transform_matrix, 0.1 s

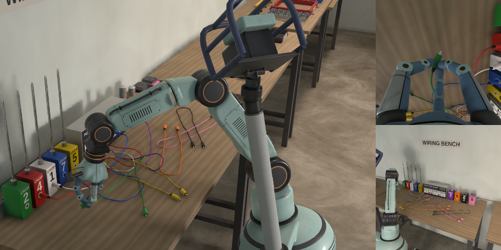R 448 367 77, 16 11 -98, 70 -72 3, 5, tips 0 -18 145, 5 4 145, -4 5 141. Base. Camera -301 1491 1005, 32 -84 -45, -93 -37 3
matrix: 0.699 0.698 0.156 0.448 0.690 -0.716 0.109 0.367 0.188 0.032 -0.982 0.077; gripper: 0.005; thumb: 0.000 -0.018 0.145; index: 0.005 0.004 0.145; middle: -0.004 0.005 0.141
base: 0.000 0.000 0.000

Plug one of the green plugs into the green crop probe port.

matrix: 0.880 0.374 0.294 0.497 0.373 -0.926 0.060 0.391 0.294 0.057 -0.954 0.071; gripper: 0.030; thumb: 0.000 0.012 0.126; index: -0.027 -0.016 0.111; middle: 0.022 -0.013 0.116
